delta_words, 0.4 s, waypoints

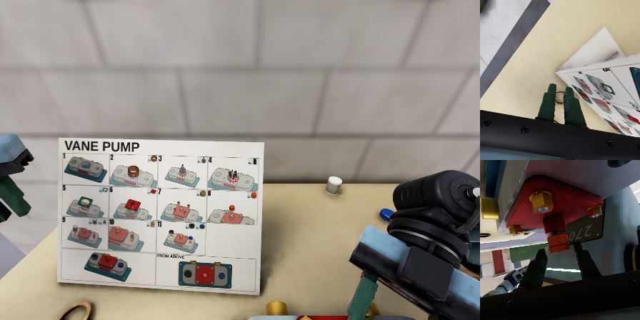R 141 265 45, -63 46 -62, 70 0 -71, 44. L -386 221 205, 0 100 1, 87 0 50, 14. Base. Camera 406, 0 51 86, 100 0 0

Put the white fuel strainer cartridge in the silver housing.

R right 7 up 15 away 48 tipaway 5 ccw 3 tipright 5 open 16 L right 0
